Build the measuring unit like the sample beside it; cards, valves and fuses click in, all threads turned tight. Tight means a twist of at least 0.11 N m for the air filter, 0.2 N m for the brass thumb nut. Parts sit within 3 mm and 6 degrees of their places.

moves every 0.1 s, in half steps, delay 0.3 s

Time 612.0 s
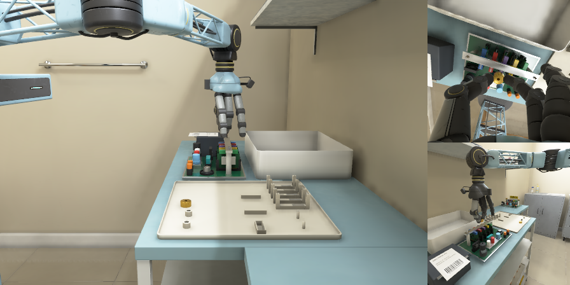C511 R508546539500600500525500403019t500477676i530595676m500520678r470595676e447468439

R507514548
R506518534
R504512516
hold
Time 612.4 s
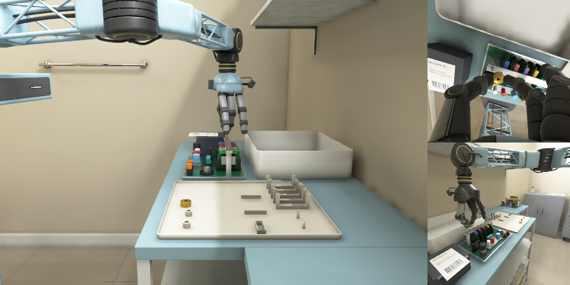C511 R510547555500600500525500403019t500477676i530595676m500520678r470595676e453470454

R498498500
hold
hold
hold
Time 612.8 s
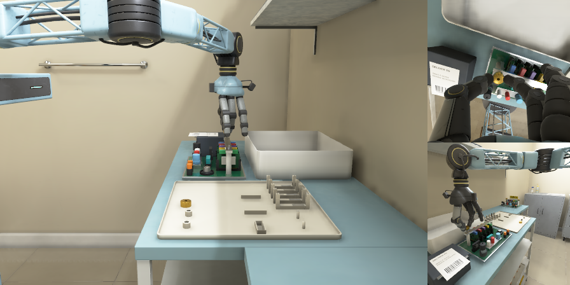C511 R511549558500600500525500403019t500477676i530595676m500520678r470595676e454471458

hold
R500502500
R500506500
R498508498
R498508500
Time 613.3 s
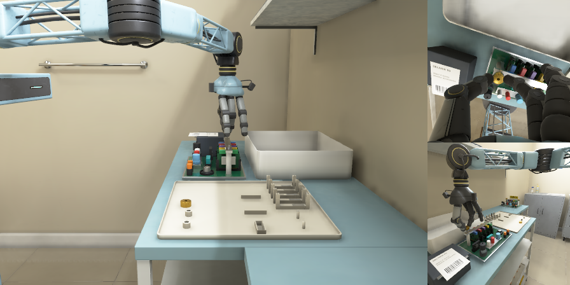C511 R511549558500600500525500403019t500477676i530595676m500520678r470595676e454471458

R500510500
R500512500
R500512500
hold
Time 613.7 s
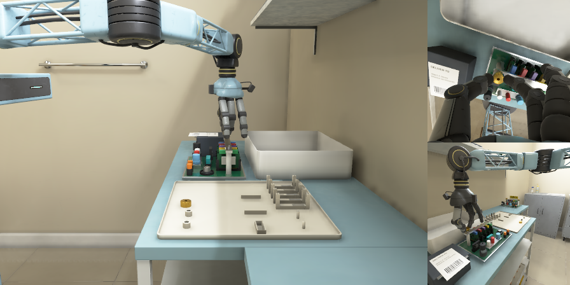C511 R511552558500600500525500403019t500477676i530595676m500520678r470595676e454472458

R500502500
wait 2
R500502500500526500500e500504500
R500502500500554500500
R498502500500570500500e500500500
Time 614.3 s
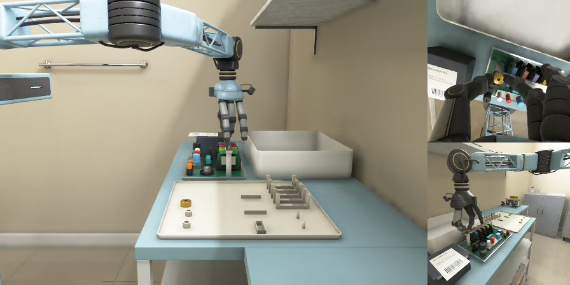C511 R511553558500600500525500403019t500477675i530595676m500520678r470595676e454473458

R498502500500578500500
R500502500500584500500e500500500
R500502500500584500500
R500502500500584500500
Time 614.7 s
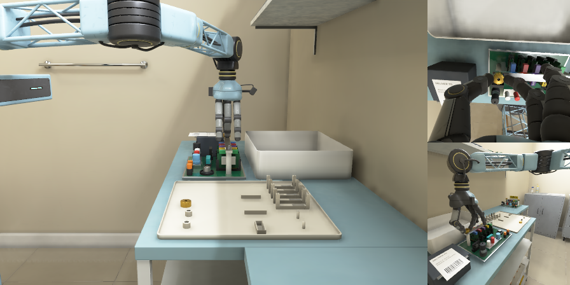C511 R511553558501600500492500400019t500478675i530595676m500520678r470595676e454473458

R498502500500584500500e500496502
R498502500500584500500
R500502500500584500500
R498502500500584502500e500500502
